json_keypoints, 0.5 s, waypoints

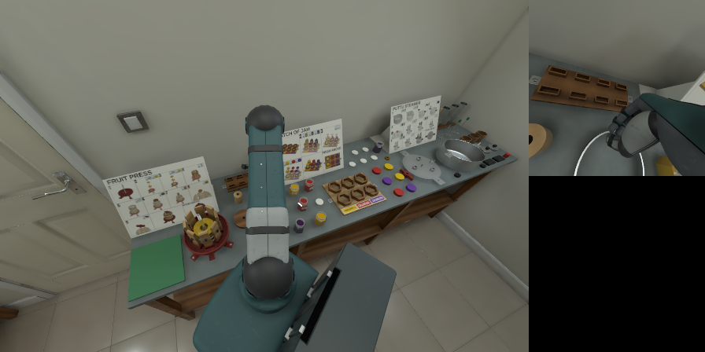R 407 -402 77, -6 33 -94, 41 -85 -33, 4, tips 16 39 122, 21 56 124, 4 60 124. Base. Head -53 49. Camera -13 110 902, 40 -53 -75, -80 -60 0
{"arm": {"points": [414.5, -441.9, 190.4, 402.0, -391.7, 81.4, 412.0, -412.6, 73.4], "thumb": [15.8, 38.9, 121.9], "index": [20.8, 56.3, 123.6], "middle": [4.1, 60.3, 123.9]}, "base": [0.0, 0.0, 0.000], "head": [-0.926, 0.853]}

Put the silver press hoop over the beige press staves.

{"arm": {"points": [407.0, -472.5, 168.0, 377.8, -431.4, 57.6, 397.5, -459.7, 47.7], "thumb": [15.4, 31.1, 123.9], "index": [20.8, 61.9, 124.9], "middle": [4.1, 62.7, 124.8]}, "head": [-0.911, 0.852]}
